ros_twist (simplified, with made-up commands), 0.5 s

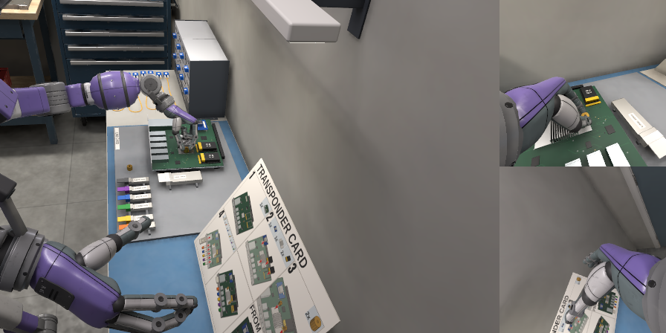R 421 -356 414, 86 43 -27, 35 -89 -30, 96, tips 15 -12 123, 21 106 124, 4 106 125, -13 107 122. L 562 375 54, -3 -53 -85, -100 5 0, 1, tips 18 -35 124, 16 -58 124, 6 -44 68, -10 -41 60. Base. Camera 397 -669 815, 28 74 -61, 96 -26 11

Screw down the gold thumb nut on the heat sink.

right_twist: {linear: {x: 0.000, y: 0.000, z: 0.000}, angular: {x: 0.00, y: 0.00, z: 0.00}}
right_gripper: {position: 0.096}
right_thumb: {thumb_x: 0.000, thumb_y: 0.000, thumb_z: 0.000}
right_index: {index_x: 0.000, index_y: 0.000, index_z: 0.000}
right_middle: {middle_x: 0.000, middle_y: 0.000, middle_z: 0.000}
right_ring: {ring_x: 0.000, ring_y: 0.000, ring_z: 0.000}
left_twist: {linear: {x: 0.002, y: -0.003, z: 0.001}, angular: {x: 0.00, y: -0.01, z: -0.58}}
left_gripper: {position: 0.000}
left_thumb: {thumb_x: -0.004, thumb_y: 0.017, thumb_z: 0.012}
left_index: {index_x: -0.004, index_y: -0.016, index_z: 0.011}
left_middle: {middle_x: 0.000, middle_y: -0.002, middle_z: -0.007}
left_ring: {ring_x: 0.000, ring_y: -0.002, ring_z: -0.005}
cmd_vel: {linear: {x: 0.000, y: 0.000}, angular: {z: 0.000}}
